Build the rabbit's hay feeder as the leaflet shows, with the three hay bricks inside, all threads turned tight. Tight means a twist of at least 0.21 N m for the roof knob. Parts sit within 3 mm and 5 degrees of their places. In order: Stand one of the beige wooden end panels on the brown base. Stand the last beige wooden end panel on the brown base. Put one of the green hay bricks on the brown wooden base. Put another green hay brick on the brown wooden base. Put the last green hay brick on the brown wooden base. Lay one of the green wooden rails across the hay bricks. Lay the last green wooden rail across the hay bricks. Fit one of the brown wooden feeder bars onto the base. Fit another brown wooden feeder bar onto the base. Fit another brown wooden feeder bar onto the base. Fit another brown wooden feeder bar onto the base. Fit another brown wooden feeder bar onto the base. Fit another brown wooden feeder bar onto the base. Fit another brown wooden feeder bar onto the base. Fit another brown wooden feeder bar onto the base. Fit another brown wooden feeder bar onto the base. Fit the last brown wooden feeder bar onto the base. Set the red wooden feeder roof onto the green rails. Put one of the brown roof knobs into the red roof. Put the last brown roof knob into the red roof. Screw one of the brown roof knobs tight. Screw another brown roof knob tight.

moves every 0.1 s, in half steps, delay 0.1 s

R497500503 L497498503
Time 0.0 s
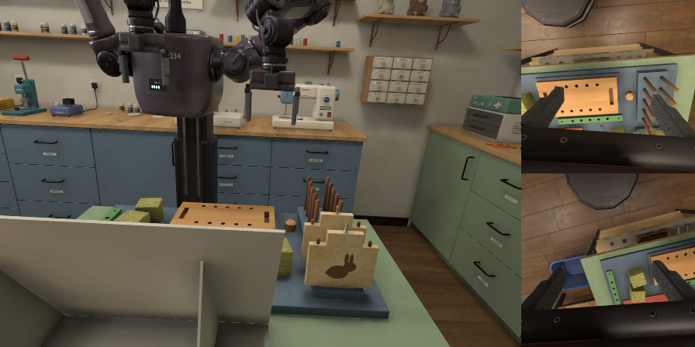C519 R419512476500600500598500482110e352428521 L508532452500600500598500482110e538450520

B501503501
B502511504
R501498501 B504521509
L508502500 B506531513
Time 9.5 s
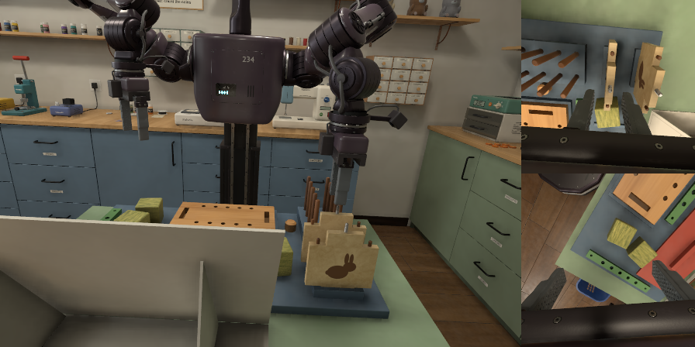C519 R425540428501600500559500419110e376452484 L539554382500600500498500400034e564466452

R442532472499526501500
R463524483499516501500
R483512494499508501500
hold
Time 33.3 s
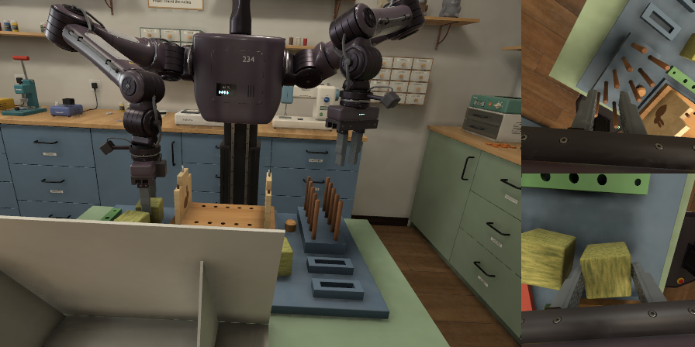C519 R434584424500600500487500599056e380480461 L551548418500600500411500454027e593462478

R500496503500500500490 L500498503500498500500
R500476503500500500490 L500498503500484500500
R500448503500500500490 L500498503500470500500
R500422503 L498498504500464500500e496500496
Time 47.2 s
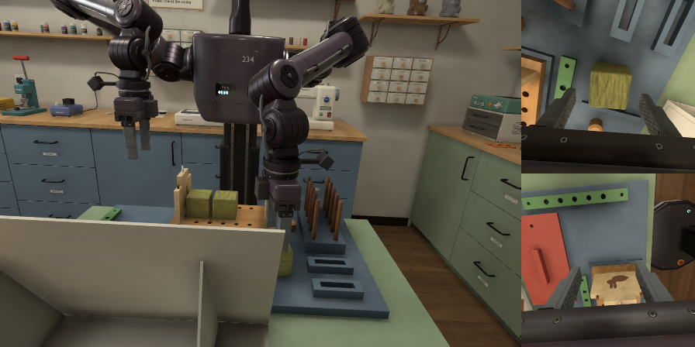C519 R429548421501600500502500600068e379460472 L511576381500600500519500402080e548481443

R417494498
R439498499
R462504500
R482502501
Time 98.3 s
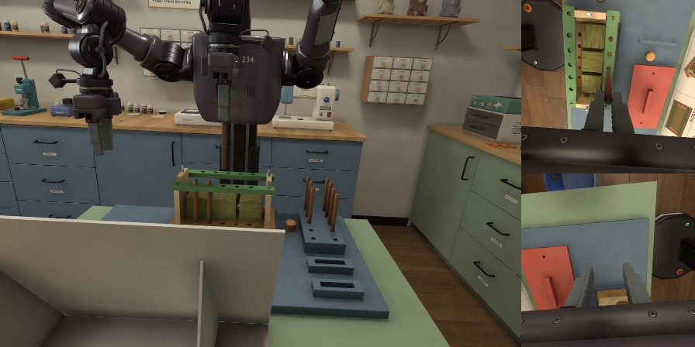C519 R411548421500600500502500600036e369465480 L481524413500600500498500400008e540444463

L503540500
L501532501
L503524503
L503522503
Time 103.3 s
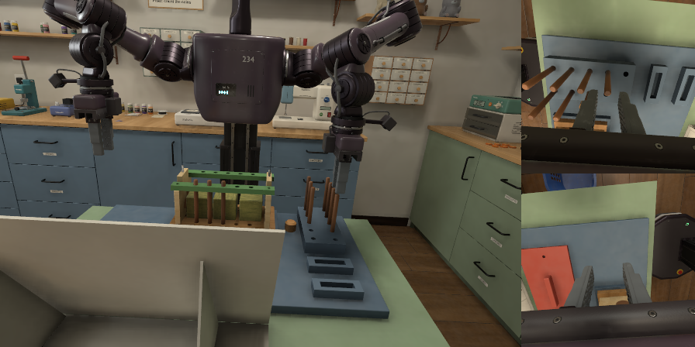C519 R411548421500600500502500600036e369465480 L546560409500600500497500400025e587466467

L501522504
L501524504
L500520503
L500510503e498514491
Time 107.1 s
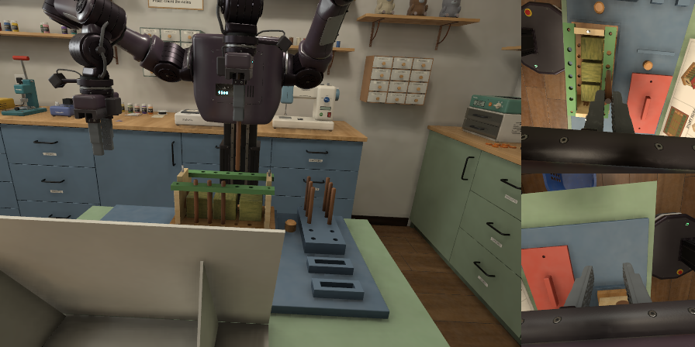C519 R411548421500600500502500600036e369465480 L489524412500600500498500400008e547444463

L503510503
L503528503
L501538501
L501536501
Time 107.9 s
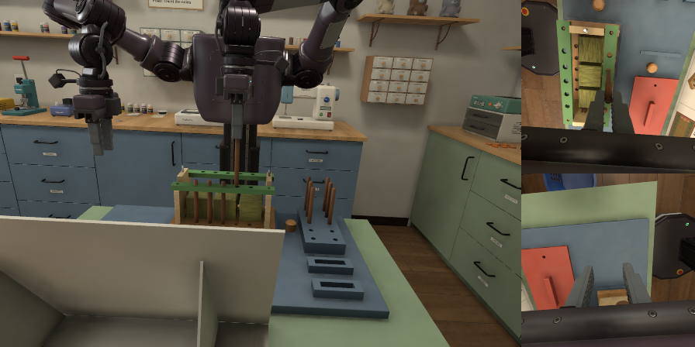C519 R411548421500600500502500600036e369465480 L489534413500600500497500400008e548449459

L503546503
L504562502e494524478
L504568502
L500566503
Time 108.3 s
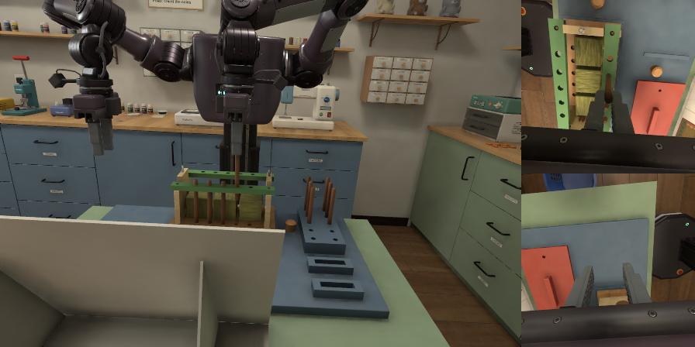C519 R411548421500600500502500600036e369465480 L489545413500600501498501400008e548453456

L500558503
L503542503
L503530503
L503526503
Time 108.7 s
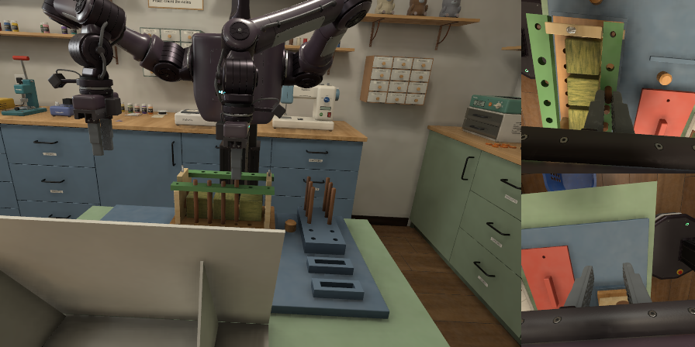C519 R411548421500600500502500600036e369465480 L489558413500600501497501400008e548460451

L503518503
L501508501
hold
hold
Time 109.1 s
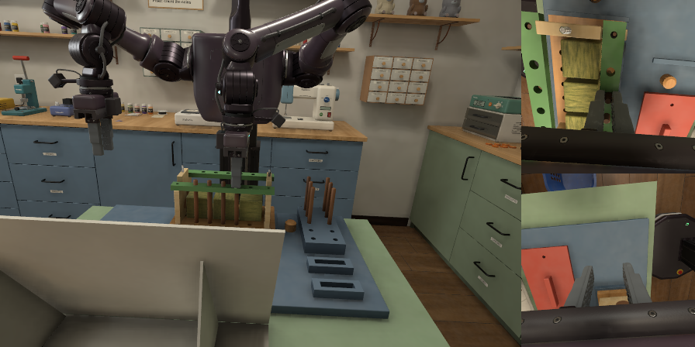C519 R411548421500600500502500600036e369465480 L489562413500600500497500400008e548462450

L503498503500500500513
hold
hold
hold
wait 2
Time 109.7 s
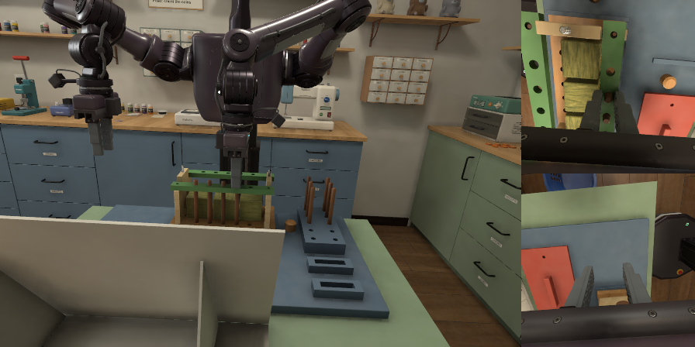C519 R411548421500600500502500600036e369465480 L489562413500600500497500400021e548462450

L501496501500500500504
L504476502
L511456503
L539450507e529472522
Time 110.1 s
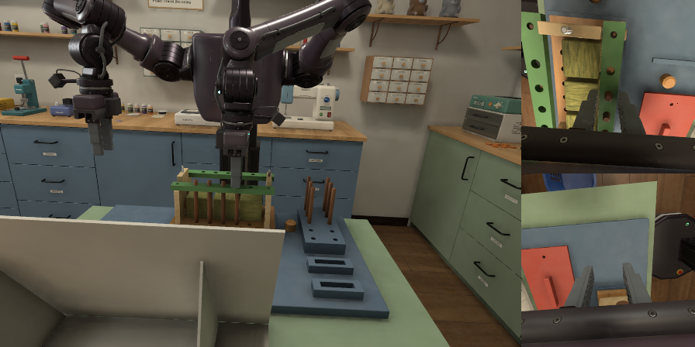C519 R411548420500600500502500600036e369465480 L489560413500600501497501400025e548461451

L573454512e554470532
L594472514e571482533
L603492514e575494532
L606506515e575506532
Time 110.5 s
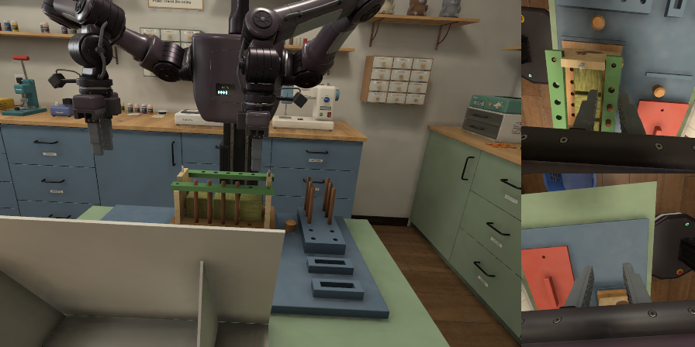C519 R411548421500600500502500600036e369465480 L503551414500600500497500400025e560455458

L601514513e578526526
L596522513e573534523
L586530514
L559532511
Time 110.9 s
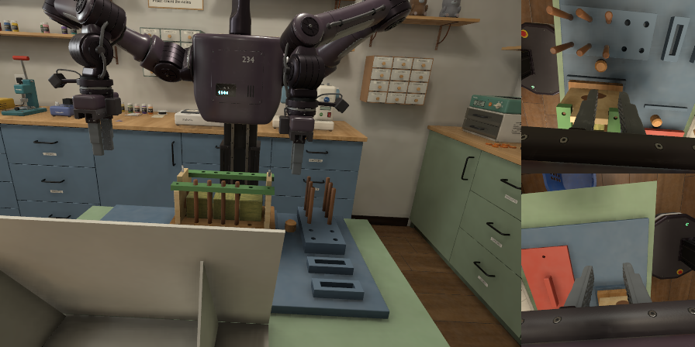C519 R411548421500600500502500600036e369465480 L525554417500600501497501400025e578459465

L534530507e524532500
L514518503e513526493
hold
hold
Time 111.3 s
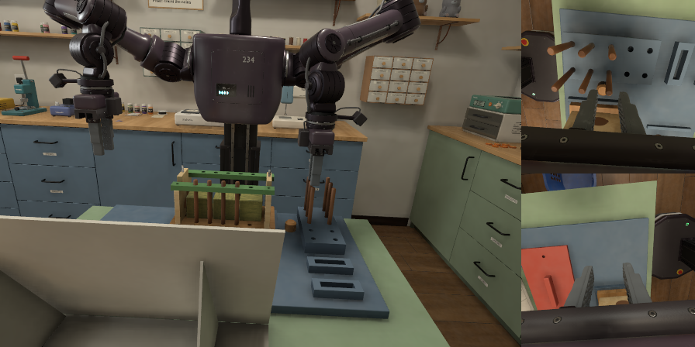C519 R411548421500600500502500600036e369465480 L534560418500600501497501400025e585465467

hold
L500510503
L501522504
L501524504
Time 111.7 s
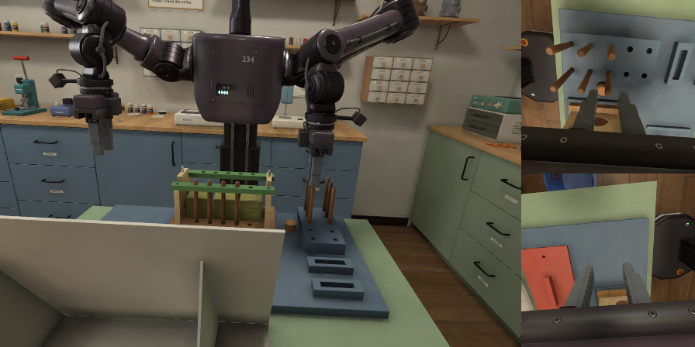C519 R411548421500600500502500600036e369465480 L534561418500600501497501400025e585465466

L500518503
L500510503
hold
hold
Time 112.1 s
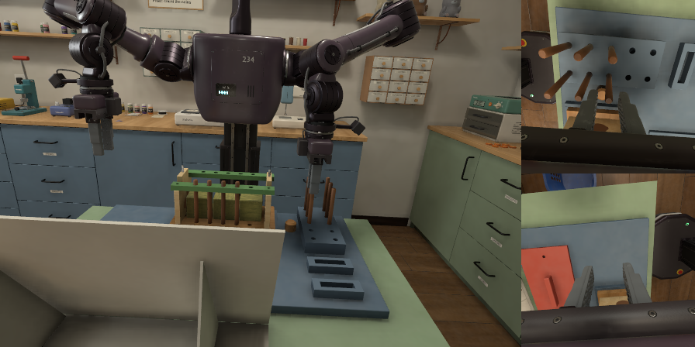C519 R411548421500600500502500600036e369465480 L534565419500600501497501400025e585467465

L501498501500498500474
hold
hold
hold
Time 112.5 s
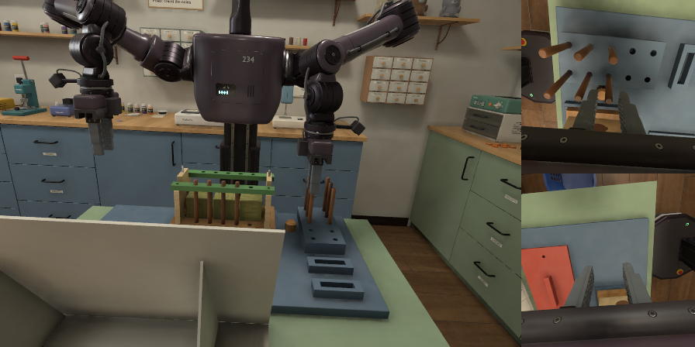C519 R411548421500600500502500600036e369465480 L534565418500600501498501400025e585467465

hold
hold
L500496503
L500478503
L500458503
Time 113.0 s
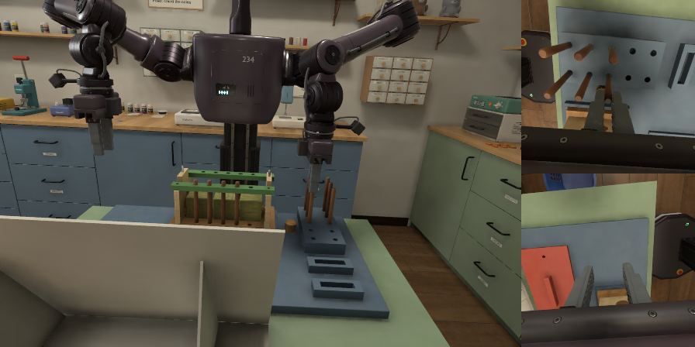C519 R411548421500600500502500600036e369465480 L534565419500600501498501400008e585467465

L500446503
L499436501
L489420500e487464512
L475408496e471452510
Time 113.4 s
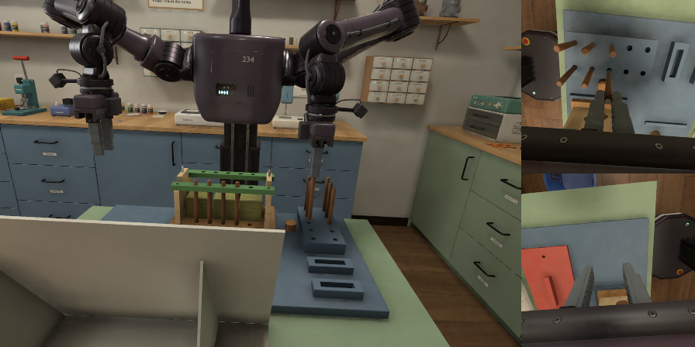C519 R411548421500600500502500600036e369465480 L534554419500600501498501400008e585463468

L452410495500502500500e449442503
L434418493e435446494
L418430488e421450488
L410444488e414454486
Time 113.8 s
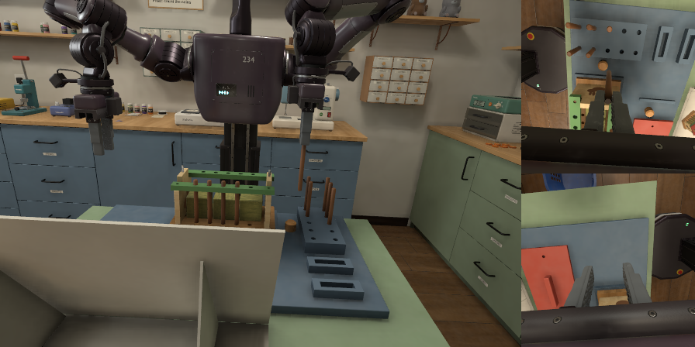C519 R411548421500600500502500600036e369465480 L524534417500600500497500400008e576451470

L407456487e414470481
L413468488e422486477
L432486491e440498479
L455498495e458504484
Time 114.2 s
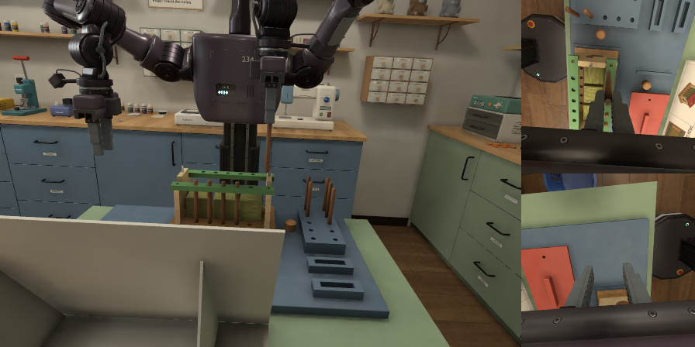C519 R411548421500600500502500600036e369465480 L503524414501600501498501400008e558444466

L480502499
hold
hold
hold
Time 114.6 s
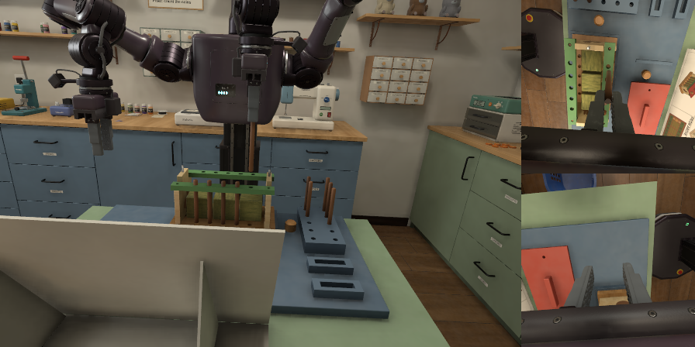C519 R411548421500600500502500600036e369465480 L497524412500600501498501400008e553444465

hold
hold
hold
hold
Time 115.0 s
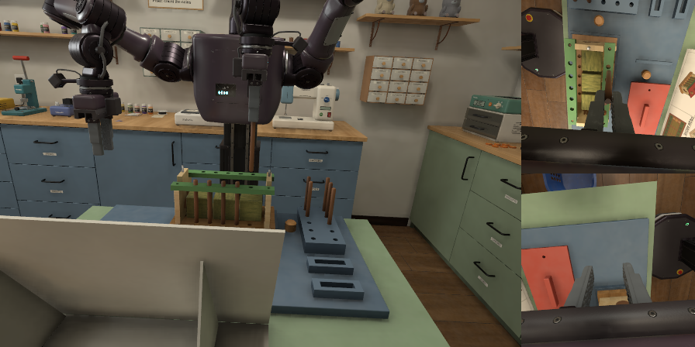C519 R411548421500600500502500600036e369465480 L497524412500600500497500400008e553444465

hold
L503520503
L503538503
L503538503501498499500
L503532503
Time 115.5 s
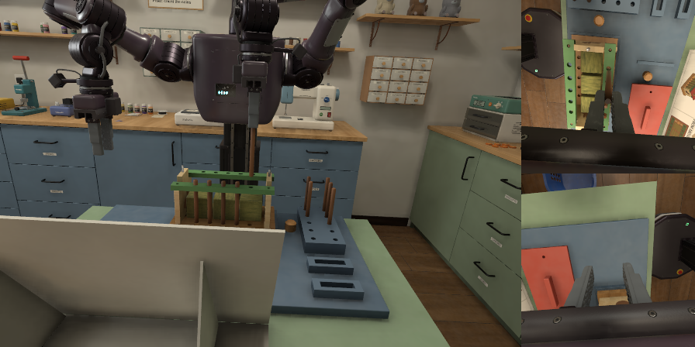C519 R411548421500600500502500600036e369465480 L497529413500600500498501400008e553446463

L503526503500500500500
L503522503
L503528503
L503538503
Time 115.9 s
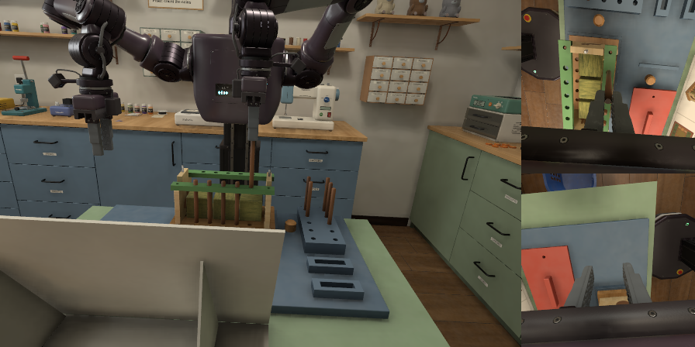C519 R411548421500600500502500600036e369465480 L497535413501600501498501400008e554449460

L501552501
L501566501e495526477
L501570501
L503564503
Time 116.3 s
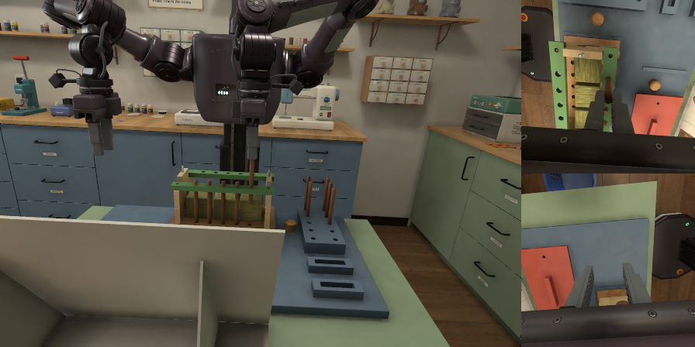C519 R411548421500600500502500600036e369465480 L497547412501600501498502400008e554454456

L503550503
L503534503
L501528504
L501524504
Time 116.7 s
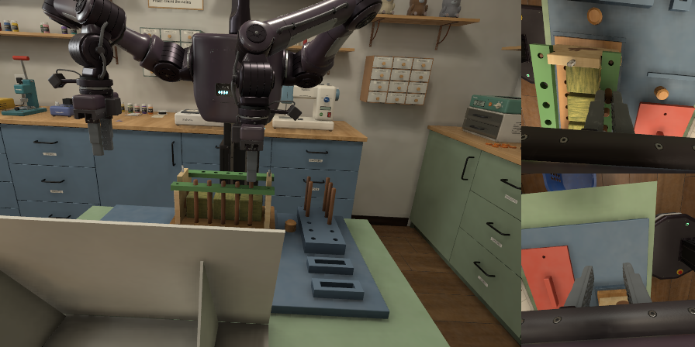C519 R411548421500600500502500600036e369465480 L497559412501600501498501400008e554460453

L501514501
hold
hold
L503500503500500500513
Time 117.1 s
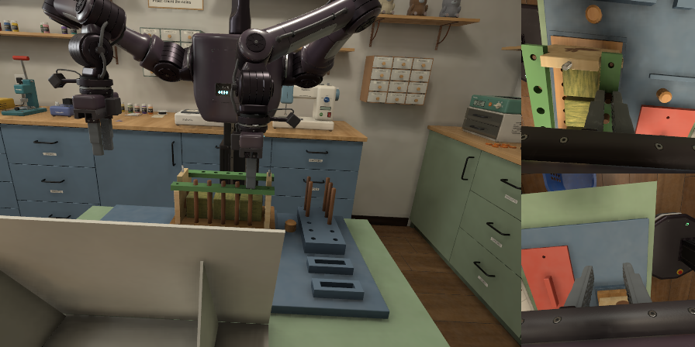C519 R411548421500600500502500600036e369465480 L497562413501600501498501400008e554461451

hold
hold
hold
hold
hold
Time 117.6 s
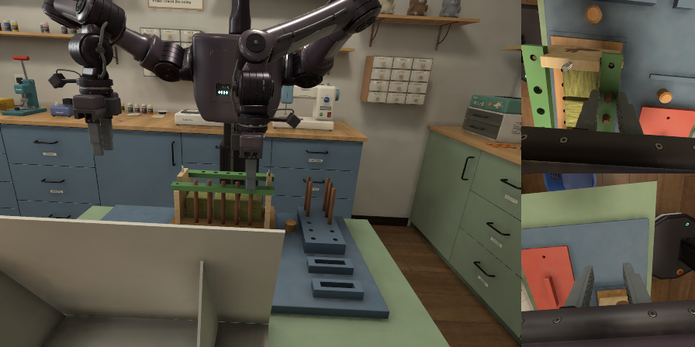C519 R411548421500600500502500600036e369465480 L497562413501600501498501400021e554461451

L503494503500500500504
L503474503
L507454505
L529448520499500501500e528470528
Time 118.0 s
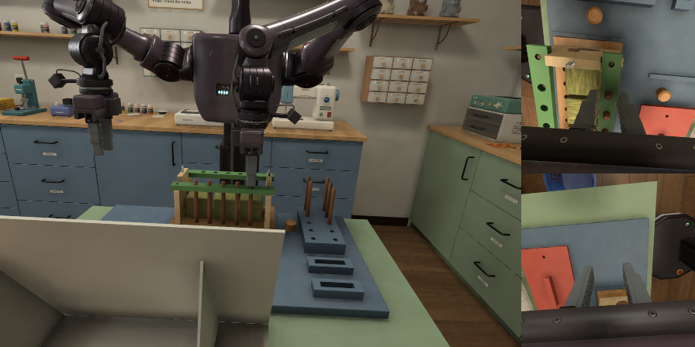C519 R411548420500600500502500600036e369465480 L498558413501600501498501400025e554460452

L556454538e555470539
L578472550e573484541
L587494556e582498542
L588510558e580508543
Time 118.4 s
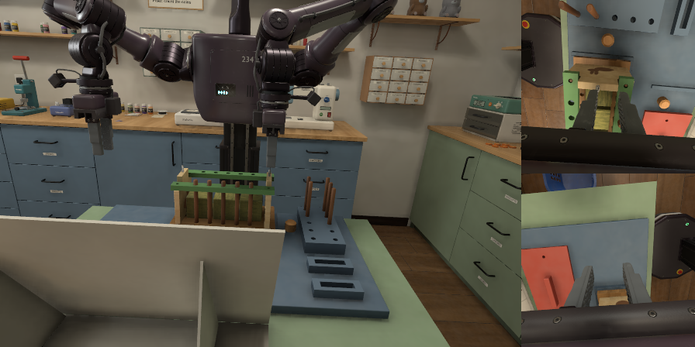C519 R411548421500600500502500600036e369465480 L511551421500600500498500400025e566455461

L585518555500500500500e577514546
L578524553e573524544
L570530550e571544536
L552530536e551542523
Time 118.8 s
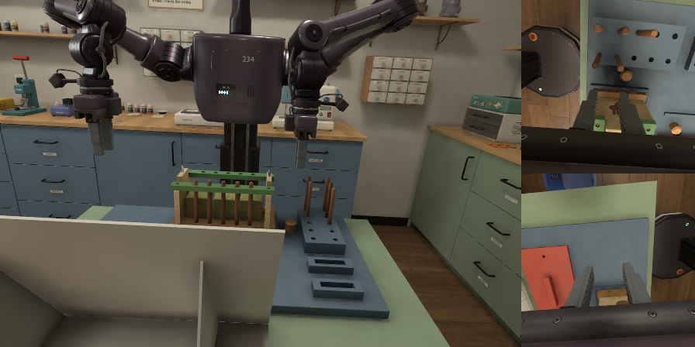C519 R411548421500600500502500600036e369465480 L529555433500600500498500400025e585458471

L533526521
L515516511
hold
hold
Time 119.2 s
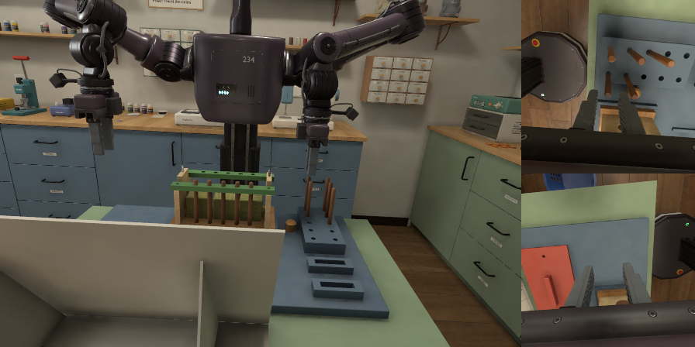C519 R412548421500600500502500600036e369465480 L535560437500600501498501400025e593465476

hold
hold
hold
L500510503
L497522503
